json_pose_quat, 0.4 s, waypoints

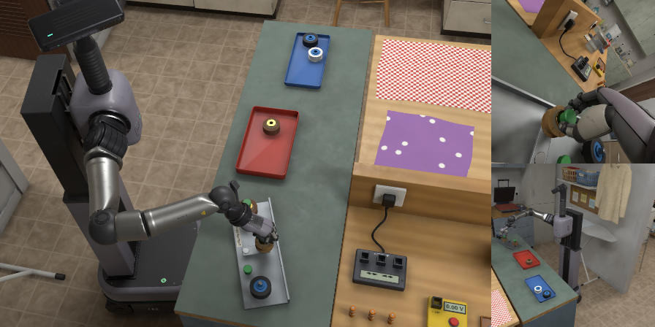R 502 -378 989, 0 1 -100, 96 -27 0, 15, tips 13 26 104, 20 53 105, 5 53 104, -9 35 48. Base. Camera 552 -1161 2381, -6 60 -80, 100 1 -7
{"arm": {"position": [0.502, -0.378, 0.989], "rotation": [0.003, -0.796, -0.605, -0.002], "gripper": 0.015, "thumb": [0.013, 0.026, 0.104], "index": [0.020, 0.053, 0.105], "middle": [0.005, 0.053, 0.104], "ring": [-0.009, 0.035, 0.048]}, "base": [0.000, 0.000, 0.000]}

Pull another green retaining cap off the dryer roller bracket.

{"arm": {"position": [0.502, -0.378, 0.994], "rotation": [0.002, -0.793, -0.609, -0.002], "gripper": 0.000, "thumb": [0.015, 0.044, 0.097], "index": [0.019, 0.044, 0.102], "middle": [0.004, 0.046, 0.101], "ring": [-0.009, 0.036, 0.047]}, "base": [0.000, 0.000, 0.001]}
